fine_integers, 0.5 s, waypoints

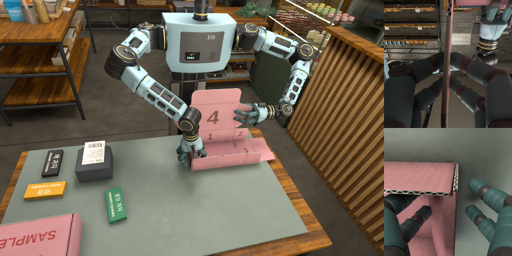R 486 -102 42, 0 10 -99, -1 -99 -10, 46, tips 18 -31 131, 19 31 131, -19 31 131, -19 -29 131. L 372 113 168, -7 -100 -3, 100 -7 2, 0, tips 19 7 128, 19 -5 130, -19 -6 130, -19 6 131. Base. Camera 1073 -290 776, -71 21 -67, 22 97 7
48601,-10208,4229,-30380,213,72,4557,1842,-3092,13103,1857,3085,13102,-1857,3090,13071,-1857,-2880,13089,37199,11339,16835,12870,11813,-12303,0,1861,714,12831,1857,-515,12973,-1857,-568,13044,-1857,611,13106,0,0,0

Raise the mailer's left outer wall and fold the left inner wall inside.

48750,-10515,3869,-30047,182,-14,3650,1892,-2818,13105,1857,2585,13102,-1857,2690,13071,-1857,-2911,13153,37406,11193,15962,13067,12056,-12122,0,1828,-1603,11359,1857,3122,9861,-1857,3431,9651,-1857,-3521,9529,-1,2,0
